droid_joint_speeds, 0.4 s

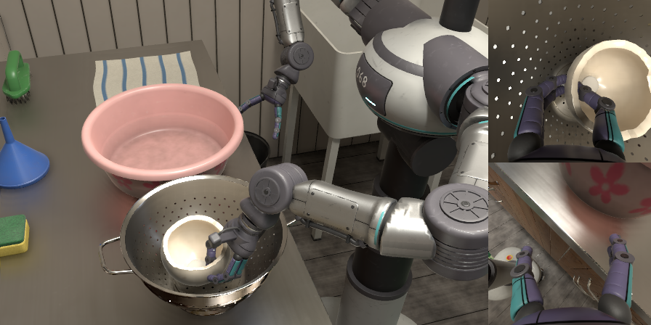R joints 132 52 -15 143 -48 44 25, 256 -203 27, 64 42 -64, 70 -66 28, 83, tips 0 -50 96, 8 49 97, -8 49 97. L joints 85 53 87 102 60 63 -11, 440 208 73, 53 -2 -85, 32 -92 23, 5, tips 0 8 95, 8 -7 96, -8 -9 97. Torso joints 386. Camera 525 685 665, -21 -75 -63, -97 26 1

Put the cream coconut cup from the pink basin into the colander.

[0.00, 0.00, 0.00, 0.00, 0.00, 0.00, 0.00, 0.00, 0.000, 0.000, 0.000, 0.000, 0.000, 0.000, 0.000, 0.000, 0.000, 0.00, 0.00, 0.00, 0.00, 0.00, 0.00, 0.00, 0.91, 0.000, 0.003, -0.001, 0.000, -0.008, 0.002, 0.000, -0.008, 0.001, 0.000]
